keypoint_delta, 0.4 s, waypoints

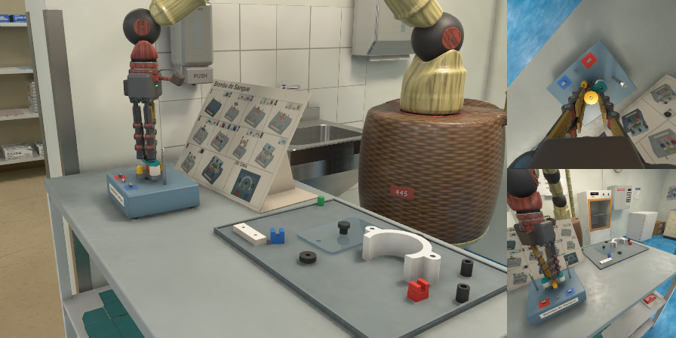R -250 268 1103, -1 100 -1, 14 1 99, 27. Camera 401, 0 28 96, 100 0 0

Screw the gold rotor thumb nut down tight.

R499500500478501526527500473
